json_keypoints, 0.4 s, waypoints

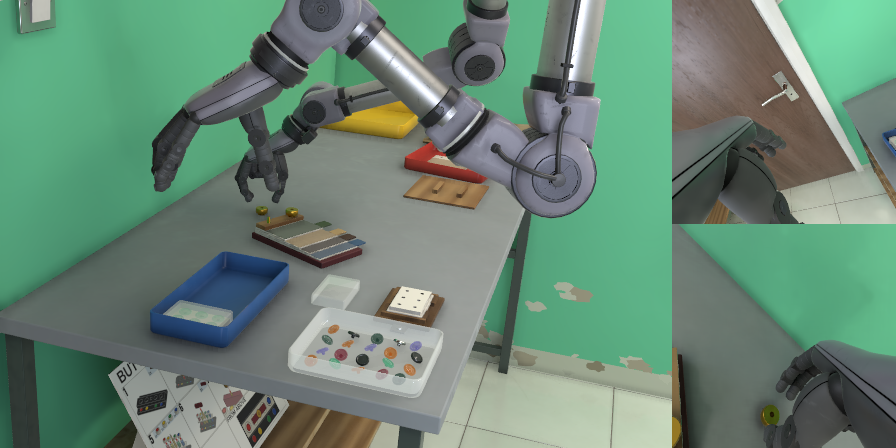R 413 -459 42, 0 0 -100, 100 -8 0, 37, tips 15 21 124, 23 73 126, 5 73 126, -11 40 66, -27 38 59. L 415 289 318, 0 0 -100, -100 0 0, 96, tips 15 12 123, 26 -105 124, 5 -106 125, -16 -106 122, -40 -102 103. Base. Camera 308 1234 626, -3 -94 -35, -100 0 6
{"right": {"points": [412.8, -459.0, 161.6, 384.6, -456.9, 41.6, 441.6, -461.4, 41.7], "thumb": [14.9, 20.8, 124.3], "index": [22.8, 73.0, 125.6], "middle": [5.0, 72.9, 125.6], "ring": [-11.3, 40.3, 65.8], "little": [-27.1, 38.0, 59.2]}, "left": {"points": [414.9, 289.4, 437.6, 356.9, 289.4, 317.6, 472.9, 289.5, 317.6], "thumb": [15.0, 12.0, 123.1], "index": [25.9, -105.4, 124.4], "middle": [5.0, -106.2, 125.3], "ring": [-16.1, -106.3, 121.7], "little": [-39.7, -102.0, 103.2]}, "base": [0.0, 0.0, 0.000]}

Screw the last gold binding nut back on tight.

{"right": {"points": [412.9, -458.0, 135.3, 384.8, -456.1, 15.2, 441.5, -460.6, 15.3], "thumb": [14.8, 21.0, 124.3], "index": [22.9, 72.9, 125.6], "middle": [5.0, 72.8, 125.6], "ring": [-11.6, 40.6, 65.5], "little": [-27.4, 37.9, 59.3]}, "left": {"points": [415.0, 289.4, 437.7, 357.0, 289.3, 317.7, 473.0, 289.4, 317.7]}, "base": [-0.2, -0.2, 0.000]}
